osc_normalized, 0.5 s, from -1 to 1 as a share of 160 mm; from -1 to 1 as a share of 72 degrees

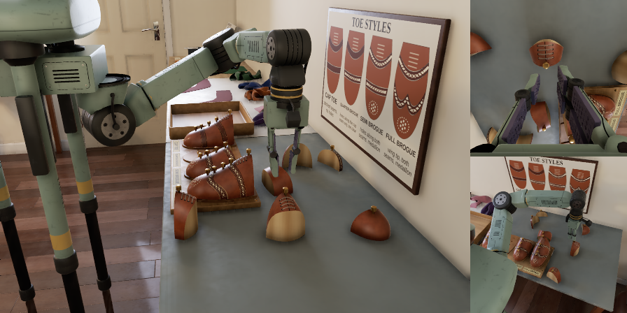R 617 -240 964, 0 1 -100, -100 7 0, 26. Base. Camera 405 -995 1312, 13 91 -39, 99 -15 -1

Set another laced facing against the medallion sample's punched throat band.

[0.016, -0.057, -0.051, 0.004, 0.002, 0.035, 0.57, 0.000, 0.000, 0.000]
